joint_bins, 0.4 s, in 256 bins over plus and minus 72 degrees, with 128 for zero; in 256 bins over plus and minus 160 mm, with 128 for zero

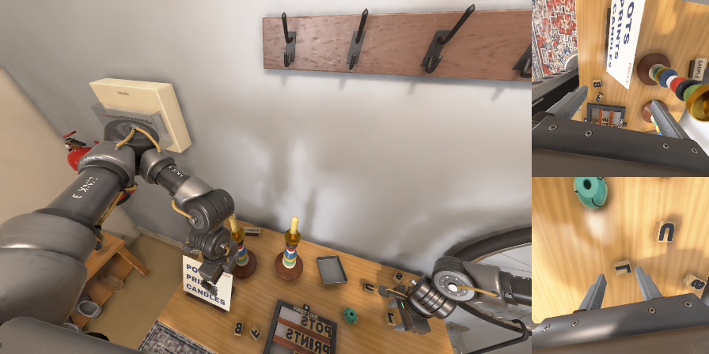R joints 72 53 -121 107 -48 -24 49, 384 -398 66, 0 0 -100, 100 1 0, 52. L joints 93 24 -120 136 -66 -20 93, 353 165 231, 0 0 -100, 97 -25 0, 110. Torso joints 938. Base. Camera 154 -17 826, 74 16 -66, 19 -98 -2

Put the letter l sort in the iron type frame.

126 128 128 124 130 129 125 120 128 128 128 128 128 128 128 254 128 128 128 128
